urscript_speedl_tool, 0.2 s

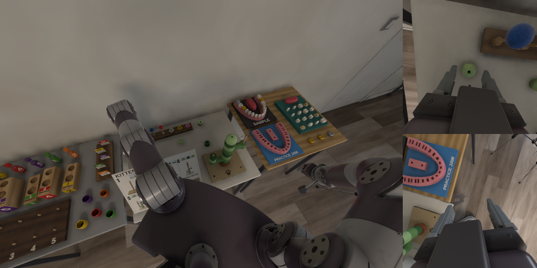R 493 676 219, 31 90 30, 71 -1 -70, 78. L -372 912 511, -7 98 21, 96 0 30, 60. Base. Head 25 57. Camera 974, 0 84 55, 100 0 0

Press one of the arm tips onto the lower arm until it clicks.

speedl(in_tool([0.000, 0.000, 0.000, 0.00, 0.00, 0.00]), a=5) # right
rq_move(42) # right
speedl(in_tool([-0.002, -0.004, 0.010, 0.00, 0.00, 0.00]), a=5) # left
rq_move(91) # left
set_base([0.000, 0.000, 0.00])
set_head([0.00, 0.00])
